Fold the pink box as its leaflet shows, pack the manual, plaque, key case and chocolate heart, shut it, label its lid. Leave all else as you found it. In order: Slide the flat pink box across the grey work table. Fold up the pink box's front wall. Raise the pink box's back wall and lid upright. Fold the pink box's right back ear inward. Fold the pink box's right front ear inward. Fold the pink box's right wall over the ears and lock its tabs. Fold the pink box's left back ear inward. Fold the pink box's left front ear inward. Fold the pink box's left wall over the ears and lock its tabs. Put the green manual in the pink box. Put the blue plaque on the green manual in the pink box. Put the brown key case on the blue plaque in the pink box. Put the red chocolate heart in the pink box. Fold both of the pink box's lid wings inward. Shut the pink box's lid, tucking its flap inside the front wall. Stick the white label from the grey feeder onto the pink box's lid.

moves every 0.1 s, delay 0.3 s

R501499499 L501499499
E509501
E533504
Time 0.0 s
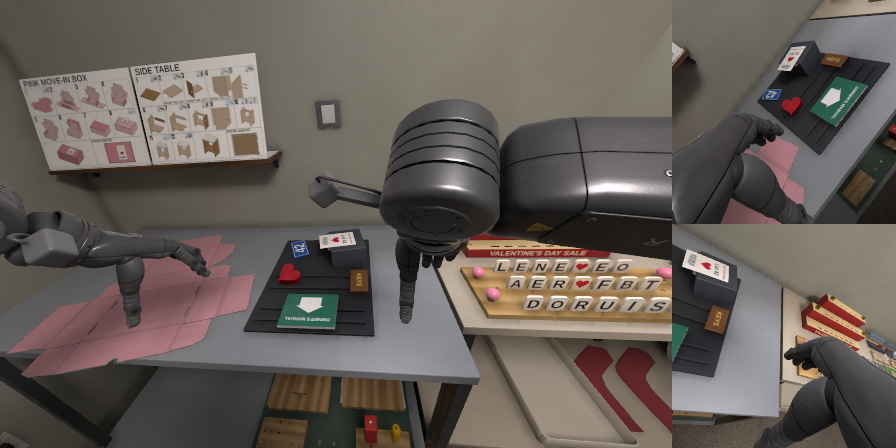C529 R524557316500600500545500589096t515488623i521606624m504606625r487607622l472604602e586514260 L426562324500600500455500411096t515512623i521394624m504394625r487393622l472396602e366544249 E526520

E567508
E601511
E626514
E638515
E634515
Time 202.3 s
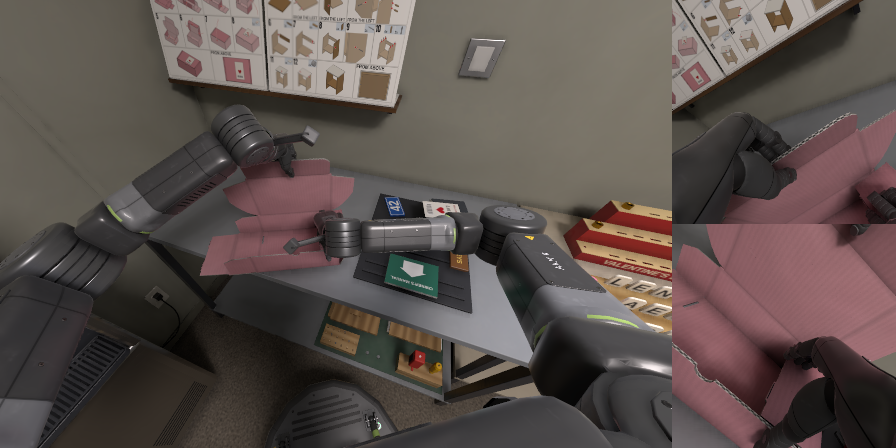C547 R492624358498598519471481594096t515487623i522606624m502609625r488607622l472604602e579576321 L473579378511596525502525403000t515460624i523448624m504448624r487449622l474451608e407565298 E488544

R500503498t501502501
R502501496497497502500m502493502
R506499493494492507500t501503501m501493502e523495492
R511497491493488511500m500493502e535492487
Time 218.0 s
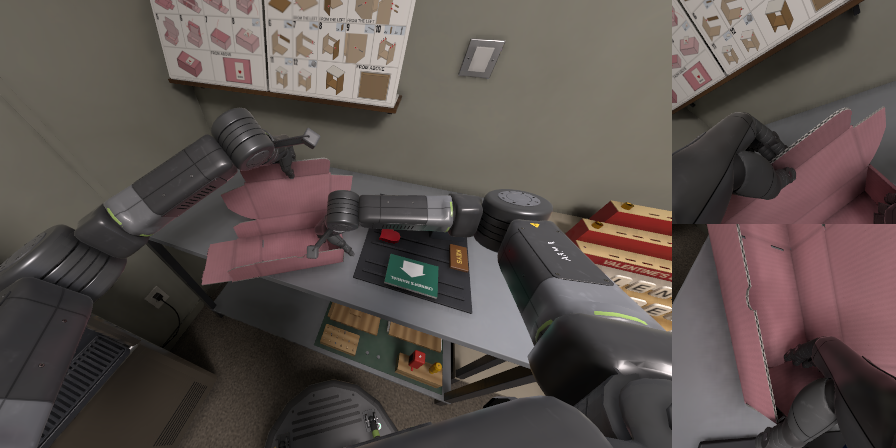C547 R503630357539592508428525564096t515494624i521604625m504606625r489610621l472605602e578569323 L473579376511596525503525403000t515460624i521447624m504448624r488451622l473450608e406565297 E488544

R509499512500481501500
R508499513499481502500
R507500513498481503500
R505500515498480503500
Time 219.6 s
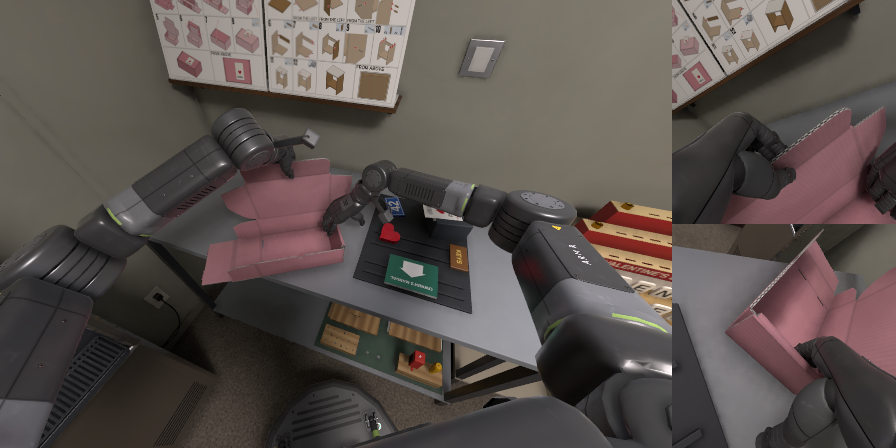C547 R510630375512596527404517480096t515494624i521606624m504607625r488607622l472605602e585568321 L473579377511596525503525403000t515460624i521447624m504448624r488450622l473450608e406566297 E488544

R496504499500500503500t500513500i501500500m500502500r500488500l500495503
R497504499499500502500t500504501i501497501m500500501r500501500l500500501
R498503499499500502500t501514500i500491503m500498501
R498503499499500502500t502532494i499477503m500484499r500496500l500497501
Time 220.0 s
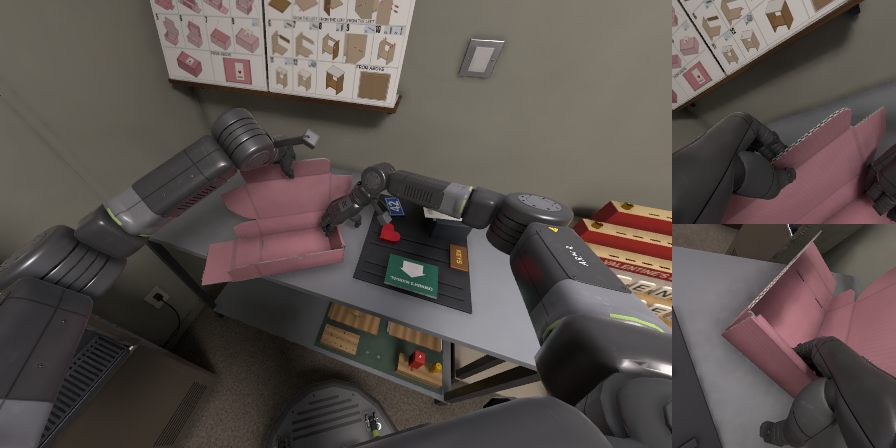C547 R508632375508596527403514480079t515508624i521605624m504598625r488594622l472597606e584570321 L473579377511596525503525403000t515460624i521447624m504448624r488450622l473450608e406566297 E488544

R498503499500500503500t503540489i499474502m500482499r500495501
R498503499500500503500i499479501r500495500
R498502499500500503500t502519492i500481497m500487499r500495500l500497501
R497502499499500503500t497467508i501497498m500496501r500488499l499491501
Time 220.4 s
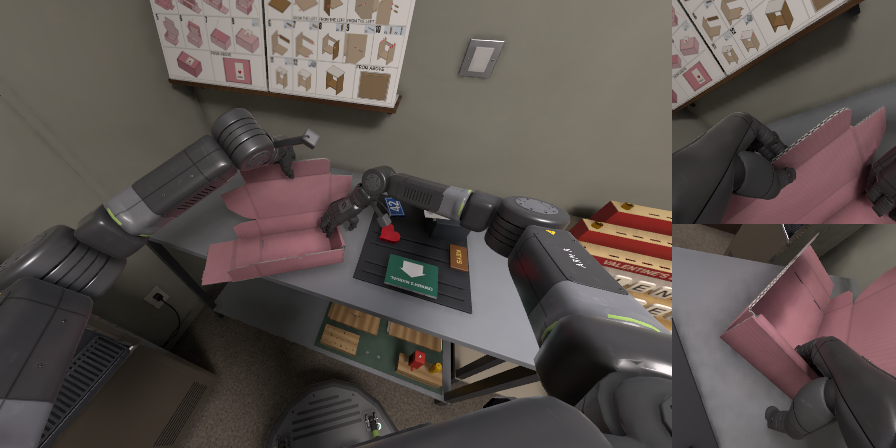C547 R507633375505597525403511480036t517537620i521588628m504588625r488592622l473592608e584572320 L473579376511596525503525403000t515460624i521447624m504448624r488450622l473450608e406566297 E488544

R497502499499500503500i501500497l499491501
R497502499499500503500r500493500
R498502499i500501499l500499499
R497503499500500502500
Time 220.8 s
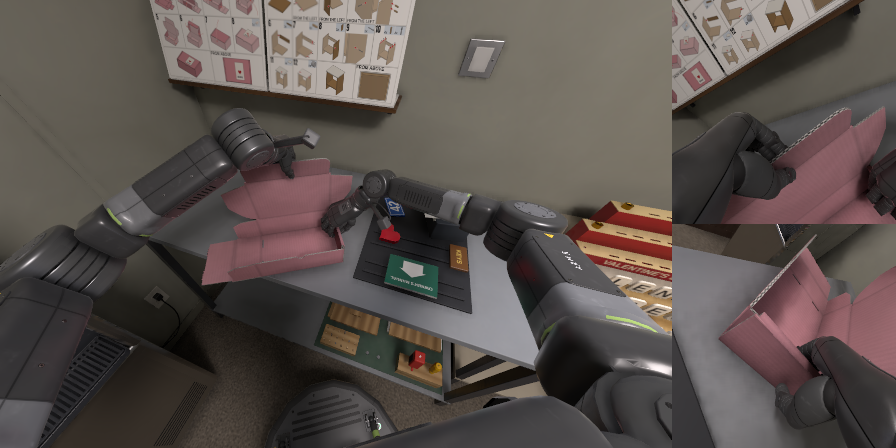C547 R505635375501597525402506480036t516528623i521579626m504579625r488582621l473582610e584573320 L473579376511596525503525403000t515460624i521447624m504448624r488450622l473450608e406566297 E488544

R497503499500500503500
R498503499499500503500m500499499l500501500
R499502499499500503500i500499500
R500501499
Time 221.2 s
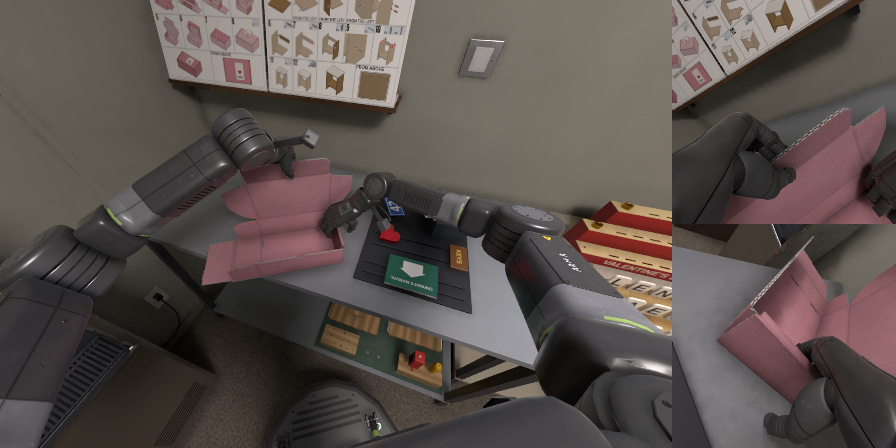C547 R505636375499597524402504480051t515514624i521580625m504580626r488580622l473581609e584574320 L473579376511596525503525403000t515460624i521447624m504448624r488450622l473450608e406566297 E488544

Lt505465481m501508496r500502499
Ri500499501
hold
Ri500498501
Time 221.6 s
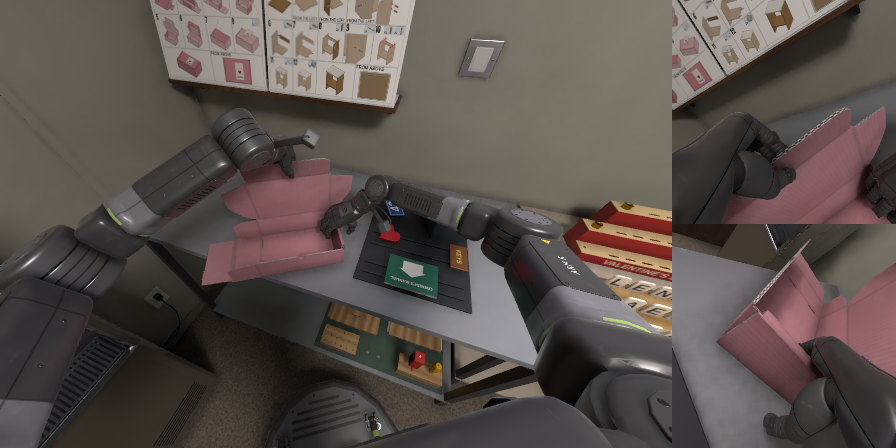C547 R504637375495597523402500480051t515514624i521580625m504579625r488580622l473582609e584576319 L473579376511596525503525403000t515460624i521447624m504448624r487450622l473450608e406566297 E488544

hold
hold
Rm500500501
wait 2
Rt502515500i500501499m500490500r499489500l499487501
Rt502521500i500501500m500490501r499490501l499485501
Rt503526497i500493500r499490500l500486500
Rt504526495i501492502m500491501r500490500l501492499
Rt504524493i500491501m500490500r500489499l501493499
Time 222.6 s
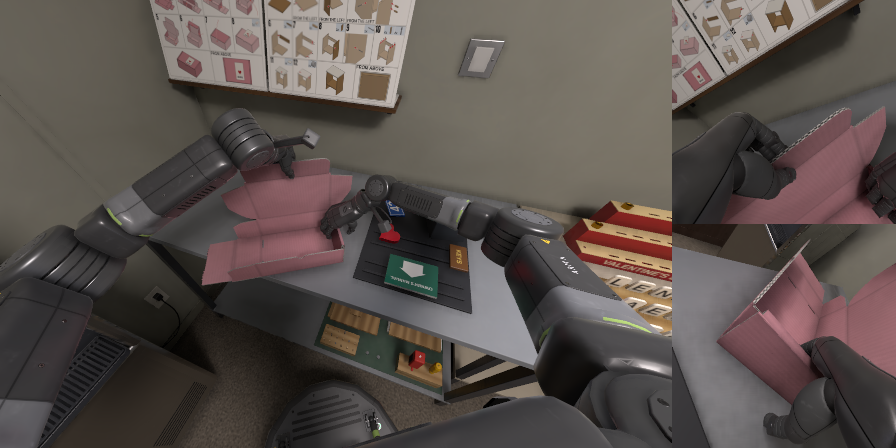C547 R504637375495597523402500479043t515520624i521580625m504576626r487575622l472576610e584576319 L473579377511596525503525403000t515460624i521447624m504448624r487450622l473450608e406566297 E488544

R501499500t503516495i500490500m500489499r501490499l501492498
Rt502512495i499489498m500487496r502489498l501492498
Rt502519491l502493498
Rt503527485i500492498l503493498
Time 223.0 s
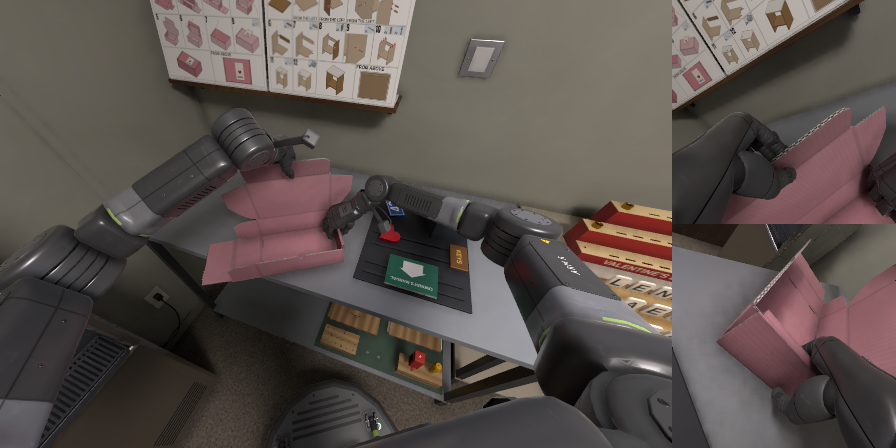C547 R504637375495597523402500479008t519547621i522572627m504567628r486567623l472566610e584576319 L473579376511596525503525403000t515460624i521447624m504448624r487450622l473450608e406566297 E488544

Rt503530482i500489498l503494498
Ri500488498r500490497l503495498
Rl503495499
Ri499486496m501488496
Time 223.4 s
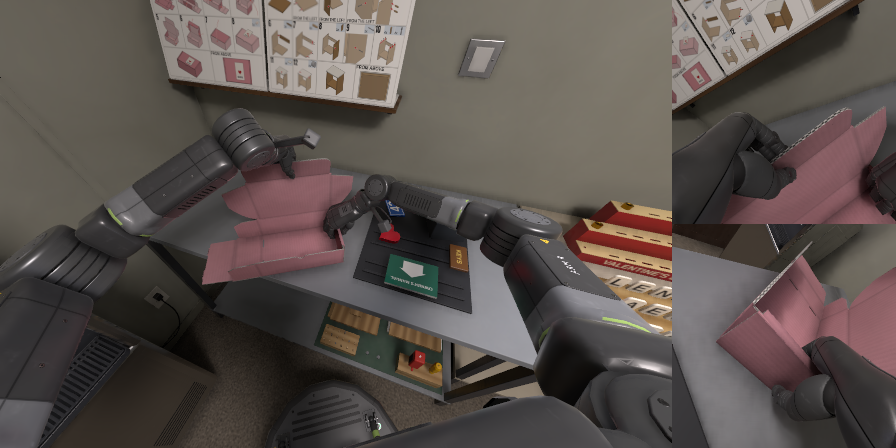C547 R504637375495597523402500478004t520548621i522566626m503566628r488565623l473564609e584576319 L473579376511596525503525403000t515460624i521447624m504448624r487450622l473450608e406566297 E488544

R501500500504502501500
R502500499510503502500e514498495
R502500498514503503500
R503501498516502504500
R503501498517502504500
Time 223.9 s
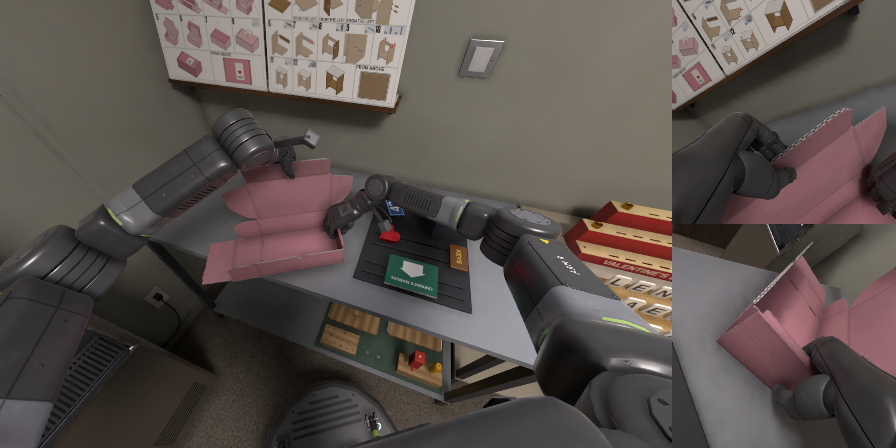C547 R504637374495597526403500478003t519547622i522566627m504566628r487565623l474564609e585576318 L473579376511596525503525403000t515460624i521447624m504448624r487450622l473450608e406566297 E488544

R503501498517502504500
R503501498517502504500l498500500
R503502498517502504500l496499500 Lt503465481i499519491m501508497
R503502498515501504500
